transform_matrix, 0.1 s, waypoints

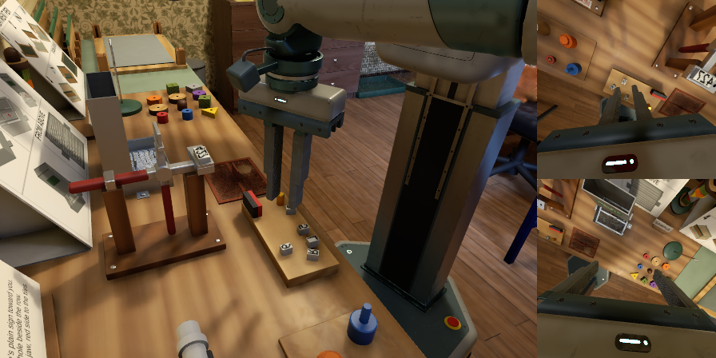R 444 -444 347, 0 0 -100, 0 -100 0, 128. L 526 42 135, 0 0 -100, 28 -96 0, 26. Base. Camera 843 357 452, -56 -62 -55, -75 66 3
right matrix: 1.000 0.000 -0.002 0.444 0.000 -1.000 0.003 -0.444 -0.002 -0.003 -1.000 0.347; gripper: 0.128
left matrix: 0.960 0.282 -0.001 0.526 0.282 -0.960 -0.002 0.042 -0.001 0.002 -1.000 0.135; gripper: 0.026
base: 0.000 0.000 0.000

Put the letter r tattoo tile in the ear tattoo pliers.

right matrix: 1.000 0.000 -0.001 0.444 0.000 -1.000 0.001 -0.444 -0.001 -0.001 -1.000 0.347
left matrix: 0.772 0.635 0.001 0.505 0.635 -0.772 -0.002 0.090 -0.001 0.002 -1.000 0.070
base: 0.000 0.001 0.000
